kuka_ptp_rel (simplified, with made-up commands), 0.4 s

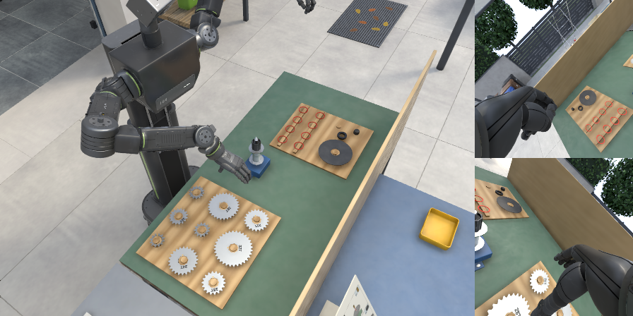R joints 118 40 -126 118 -115 43 -115, 505 -93 214, 0 0 -100, 90 44 0, 81, tips 13 -10 103, 18 89 104, 3 90 105, -11 90 102, -24 88 86. L joints 36 134 -15 102 133 -70 -1, 344 451 511, 0 -1 -100, -100 0 0, 0, tips 18 -60 88, 18 -69 105, 3 -70 105, -8 -27 56, -16 -26 58. Torso joints 791. Base. Camera 1067 -626 1259, -45 44 -78, 74 67 -4

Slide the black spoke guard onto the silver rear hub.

R: PTP_REL {A1 -0.04, A2 -0.06, A3 0.01, A4 -0.04, A5 -0.02, A6 0.00, A7 0.03}
L: PTP_REL {A1 5.64, A2 -6.05, A3 -11.28, A4 -3.08, A5 0.33, A6 1.58, A7 11.97}
L: GRIP(0.2)
L: SET_little({little_x -0.3, little_y -1.1, little_z -3.0})
